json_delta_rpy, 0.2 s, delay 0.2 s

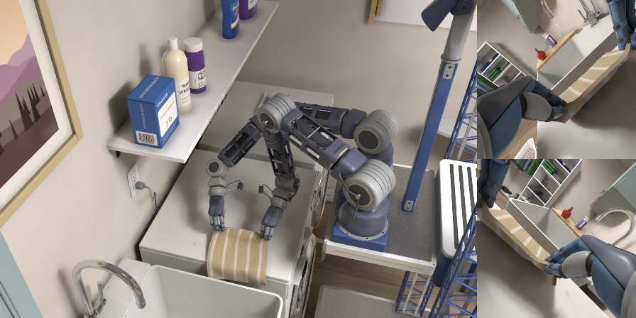R 679 105 61, -20 33 -92, -11 93 36, 0, tips 13 33 106, 20 42 106, 3 39 106, -10 39 102. L 525 100 60, 18 31 -93, -4 -95 -32, 0, tips 11 -32 105, 16 -42 105, 2 -38 105, -11 -39 102. Camera 259 1223 1377, 23 -73 -64, -96 -29 -1

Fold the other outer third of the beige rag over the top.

{"right": {"position": {"x": -0.6, "y": -16.9, "z": -8.0}, "rotation": {"roll": 2.2, "pitch": 0.0, "yaw": 0.0}}, "left": {"position": {"x": -0.6, "y": -16.2, "z": -8.4}, "rotation": {"roll": 2.0, "pitch": 0.2, "yaw": 0.0}}}
